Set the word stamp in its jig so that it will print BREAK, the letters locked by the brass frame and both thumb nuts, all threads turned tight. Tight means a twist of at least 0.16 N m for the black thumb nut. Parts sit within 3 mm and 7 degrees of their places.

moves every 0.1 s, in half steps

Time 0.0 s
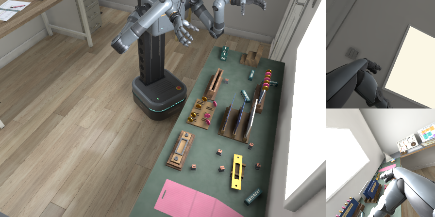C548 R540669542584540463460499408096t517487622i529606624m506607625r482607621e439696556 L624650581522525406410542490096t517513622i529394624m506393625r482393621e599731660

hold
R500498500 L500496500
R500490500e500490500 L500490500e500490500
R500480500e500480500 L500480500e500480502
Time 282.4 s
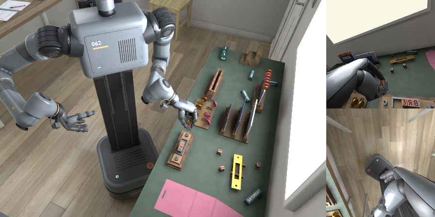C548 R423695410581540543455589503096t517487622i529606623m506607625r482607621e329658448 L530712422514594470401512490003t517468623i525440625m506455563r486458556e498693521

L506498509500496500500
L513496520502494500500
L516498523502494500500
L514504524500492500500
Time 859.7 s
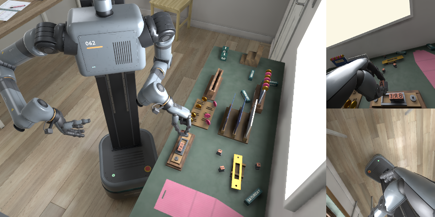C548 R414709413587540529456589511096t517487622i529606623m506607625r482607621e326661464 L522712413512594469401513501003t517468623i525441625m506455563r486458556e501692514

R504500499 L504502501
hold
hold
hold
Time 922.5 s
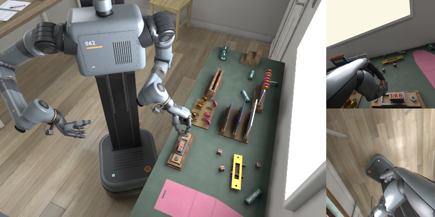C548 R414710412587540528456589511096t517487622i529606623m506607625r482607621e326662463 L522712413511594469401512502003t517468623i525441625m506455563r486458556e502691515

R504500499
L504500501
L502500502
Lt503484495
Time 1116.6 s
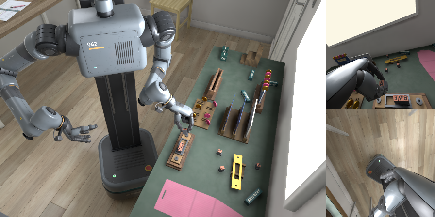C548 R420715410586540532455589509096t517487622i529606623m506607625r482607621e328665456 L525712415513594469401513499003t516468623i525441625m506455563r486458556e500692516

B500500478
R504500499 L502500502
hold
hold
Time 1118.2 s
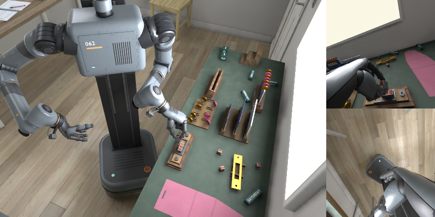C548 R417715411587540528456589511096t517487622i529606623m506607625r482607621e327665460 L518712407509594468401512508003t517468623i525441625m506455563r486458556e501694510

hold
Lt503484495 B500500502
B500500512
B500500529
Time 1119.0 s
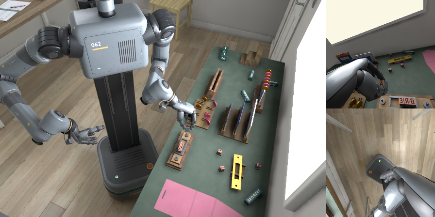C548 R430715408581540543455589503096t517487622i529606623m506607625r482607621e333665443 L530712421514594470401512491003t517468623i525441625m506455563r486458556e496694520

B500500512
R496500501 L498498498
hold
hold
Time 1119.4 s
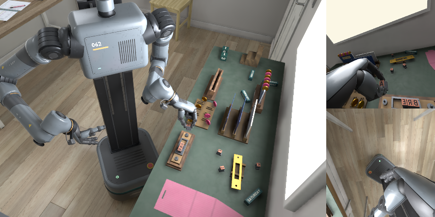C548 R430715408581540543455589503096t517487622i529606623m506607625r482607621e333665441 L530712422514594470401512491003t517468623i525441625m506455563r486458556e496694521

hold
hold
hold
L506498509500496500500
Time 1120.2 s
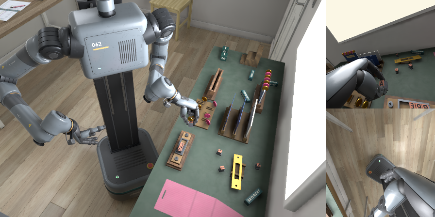C548 R430715408581540543455589503096t517487622i529606623m506607625r482607621e333665441 L533712427517594471402513485003t517468623i525441625m506455563r486458556e495692524

hold
hold
B500500499
B500500489
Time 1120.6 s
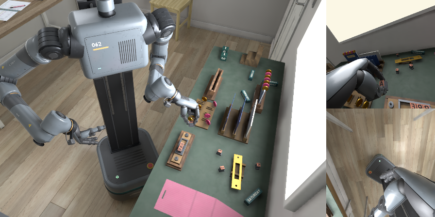C548 R430715408581540543455589503096t517487622i529606623m506607625r482607621e333665441 L533712427517594471402513485003t517468623i525441625m506455563r486458556e495692524

B500500471
R498500500 B500500453
L498498498 B500500447
B500500453
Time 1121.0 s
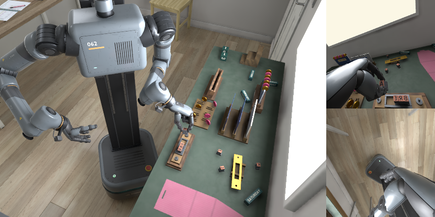C548 R420715410586540532455589509096t517487622i529606623m506607625r482607621e329665454 L525712415513594469401513499003t517468623i525441625m506455563r486458556e499692517

B500500468
hold
L504502501
hold
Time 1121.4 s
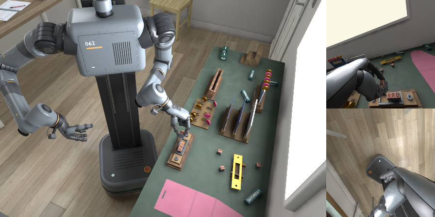C548 R417715411587540528456589511096t517487622i529606623m506607625r482607621e327664461 L522712412511594468401513502003t517468623i525441625m506455563r486458556e501692514

R502500500
hold
hold
hold
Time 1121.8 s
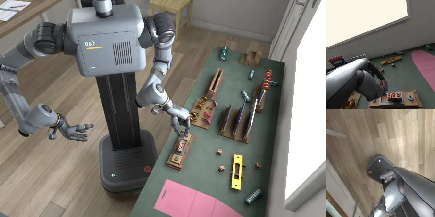C548 R417715411587540529456589511096t517487622i529606623m506607625r482607621e327665460 L522712412512594468401513502003t517468623i525441625m506455563r486458556e501692514

L492498492500504502500
L484496483502506502500
L481500480500508500500
L481502480498508500500
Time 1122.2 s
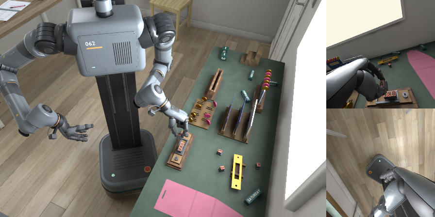C548 R417715411587540528456589511096t517487622i529606623m506607625r482607621e327665460 L519712409509594468401512507003t517468623i525441625m506455563r486458556e501693512

L489502488
hold
L500500500
hold
B500500502
B500500512
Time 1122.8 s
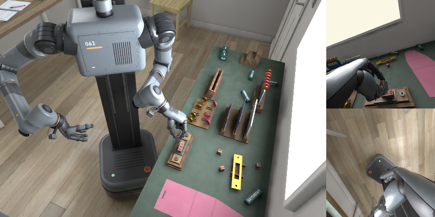C548 R417715411587540529456589511096t517487622i529606623m506607625r482607621e327665460 L518712408509594468401512508003t517468623i525441625m506455563r486458556e500694510

B500500529
R502500500 B500500546
L502500502 B500500552
B500500547
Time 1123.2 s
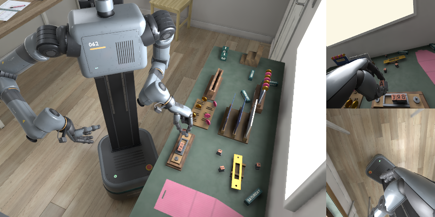C548 R426715408583540539455589506096t517487622i529606623m506607625r482607621e331665447 L527712417513594469401512496003t517468623i525441625m506455563r486458556e497694517

B500500532
hold
L498500498
hold
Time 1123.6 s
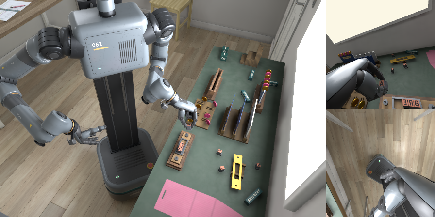C548 R431715408581540544455589503096t517487622i529606623m506607625r482607621e334665440 L530712422514594470401512490003t517468623i525441625m506455563r486458556e495694521

hold
hold
hold
hold
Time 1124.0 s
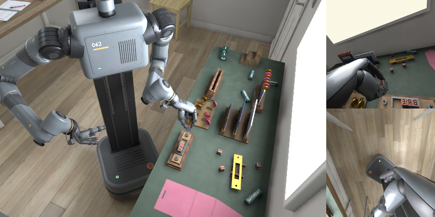C548 R431715408581540543455589503096t517487622i529606623m506607625r482607621e333665441 L530712422514594470401512491003t517468623i525441625m506455563r486458556e495694520

L500500502
L506498509500496500500e513498505
L513496520502494500500e516496509
L516498525502494500500
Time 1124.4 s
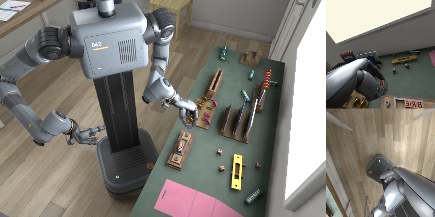C548 R431715408581540543455589503096t517487622i529606623m506607625r482607621e333665441 L532711425515594471401512488003t517468623i525441625m506455563r486458556e497693522

L516502523500492500500
L507502515
hold
L500500500t503484495
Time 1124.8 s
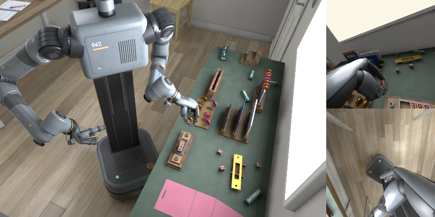C548 R430715408581540543455589503096t517487622i529606623m506607625r482607621e333665441 L533712427516594471402512485003t517468623i525441625m506455563r486458556e496692524

hold
B500500498
B500500488
L500500500 B500500471
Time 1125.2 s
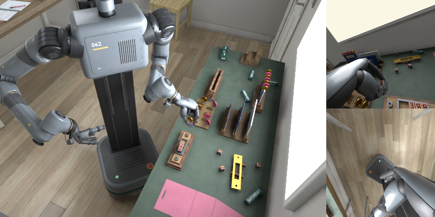C548 R429715408582540541455589504096t517487622i529606623m506607625r482607621e333665442 L532712425515594471402512487003t516468623i525441625m506455563r486458556e497692523

R498500500 L500500498 B500500454
L498500498 B500500448
B500500453
B500500469
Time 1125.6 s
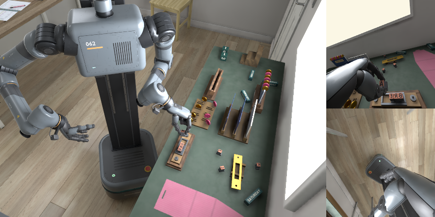C548 R418715411587540529456589511096t517487622i529606623m506607625r482607621e328665458 L522712413511594469401512501003t516468623i525441625m506455563r486458556e502692515

B500500488
L502500502
hold
hold
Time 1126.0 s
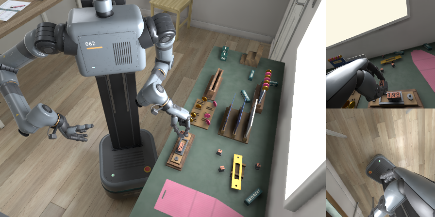C548 R417715411587540528456589511096t517487622i529606623m506607625r482607621e327665460 L522712412511594469401512502003t516468623i525441625m506455563r486458556e502692514

R500500500 L500500500
hold
hold
L492498492500504500500
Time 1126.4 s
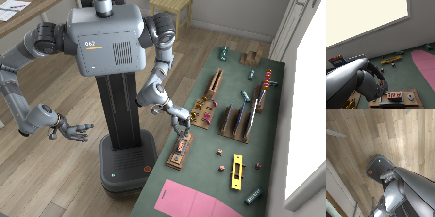C548 R417715411587540528456589511096t517487622i529606623m506607625r482607621e327665460 L522712412511594469401512502003t516468623i525441625m506455563r486458556e502692514

L484496483500506500500
L481498478500508500500
L481502480498508500500
L489504488
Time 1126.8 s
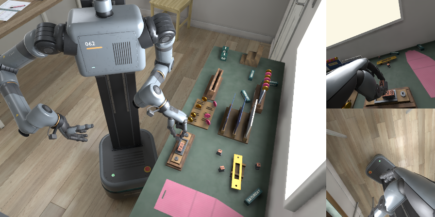C548 R417715411587540528456589511096t517487622i529606623m506607625r482607621e327665460 L518712408509594468401512508003t516468623i525441625m506455563r486458556e502694511

hold
hold
hold
B500500505
B500500520
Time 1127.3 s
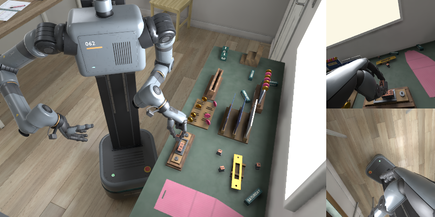C548 R418715411587540529456589511096t517487622i529606623m506607625r482607621e327665460 L518712408509594468401512508003t516468623i525441625m506455563r486458556e502694511

B500500539
L502500502 B500500551
R504500499 B500500551
B500500540
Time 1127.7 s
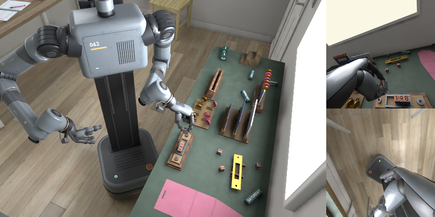C548 R428715408583540540455589505096t517487622i529606623m506607625r482607621e332665445 L528712419513594469401512494003t516468623i525441625m506455563r486458556e498694519

B500500522
hold
R496500501 L498498498
hold
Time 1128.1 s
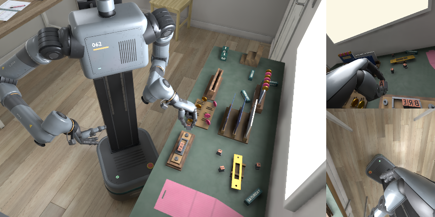C548 R431715408581540544455589503096t517487622i529606623m506607625r482607621e334665440 L530712423515594470401512490003t516468623i525441625m506455563r486458556e497694521

hold
hold
hold
L500500502
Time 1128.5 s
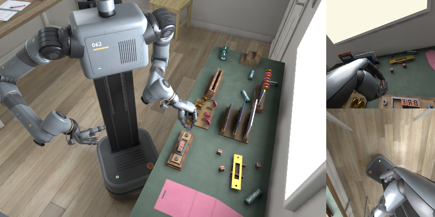C548 R431715408581540543455589503096t517487622i529606623m506607625r482607621e333665441 L530712422514594470401512491003t516468623i525441625m506455563r486458556e497694521

L506498509502496500500
L513496520502494502500
L516498523500494500500
L516502523500492498500
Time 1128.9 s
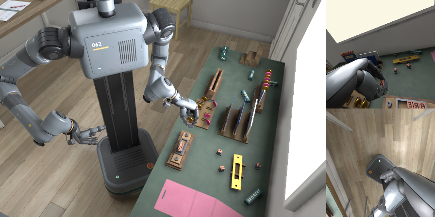C548 R431715408581540543455589503096t517487622i529606623m506607625r482607621e333665441 L533711426516594471402512486003t516468623i525441625m506455563r486458556e496693523

L507502515
hold
L500500500
hold
B500500499
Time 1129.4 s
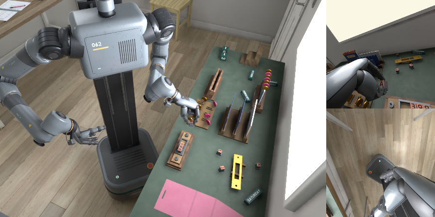C548 R431715408581540543455589503096t517487622i529606623m506607625r482607621e333665441 L534712427517594471402513485003t516468623i525441625m506455563r486458556e496692524

B500500489
B500500471
R498500500 B500500453
L498500498 B500500447
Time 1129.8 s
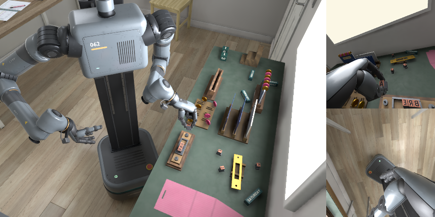C548 R425715409584540537455589507096t517487622i529606623m506607625r482607621e330665449 L529712420514594470401512492003t516468623i525441625m506455563r486458556e498692520

B500500453
B500500469
B500500488
R504500499 L504500501
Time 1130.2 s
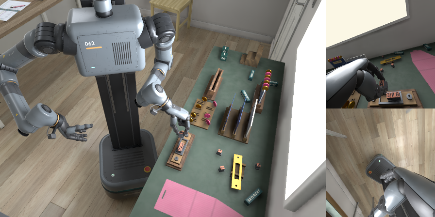C548 R417715411587540528456589511096t517487622i529606623m506607625r482607621e327665461 L522712412511594469401513503003t516468623i525441625m506455563r486458556e502692513

L502500502
hold
hold
hold
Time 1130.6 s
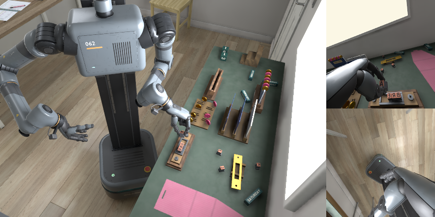C548 R417715411587540529456589511096t517487622i529606623m506607625r482607621e327665460 L522712412511594469401513502003t516468623i525441625m506455563r486458556e502692514

hold
L492498492500504500500
L484496483500506502500
L481500478500508502500
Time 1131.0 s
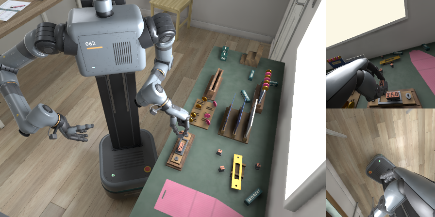C548 R418715411587540529456589511096t517487622i529606623m506607625r482607621e327665460 L521711411510594469401512504003t516468623i525441625m506455563r486458556e501693512

L481502478500508500500
L489502488
hold
hold
